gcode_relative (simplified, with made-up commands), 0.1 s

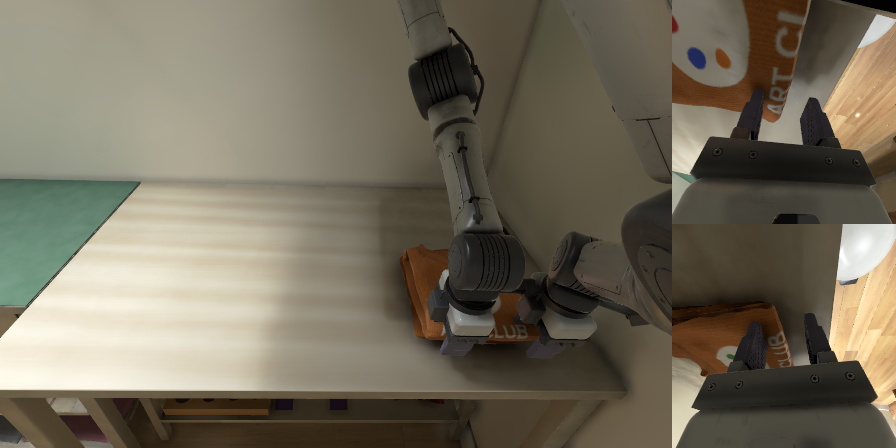R 364 -123 843, -1 15 -99, 7 -99 -15, 47. L 229 -130 842, -1 15 -99, 7 -99 -15, 47. Base. Camera 56 -512 1308, -4 82 -57, 100 7 3

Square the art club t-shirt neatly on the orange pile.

T1 G91 G1 X0.2 Y-0.9 Z2.3 A-0.7 B-0.1 C-0.1 S49.1
T2 G91 G1 X-0.3 Y-0.4 Z2.4 A-0.7 B-0.1 C0.0 S49.4
